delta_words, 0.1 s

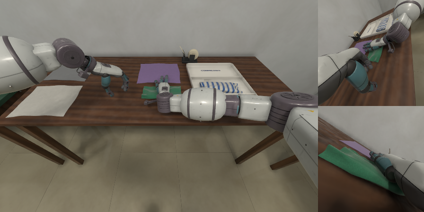R 27 576 607, 3 89 45, 9 -45 89, 35, tips 72 128 92, 38 177 119, 6 190 126. L -210 418 474, 0 100 0, -76 0 -64, 50, tips 21 -23 153, 30 -93 154, 6 -93 155. Base. Head 0 49. Camera 1321, 0 75 66, 100 0 0

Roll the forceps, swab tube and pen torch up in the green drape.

R right 1 down 2 near 10 tipaway 0 open 1t500500501i500500500 L right 0 open 1t500500500i500499500m500499500 B500500500 E500500
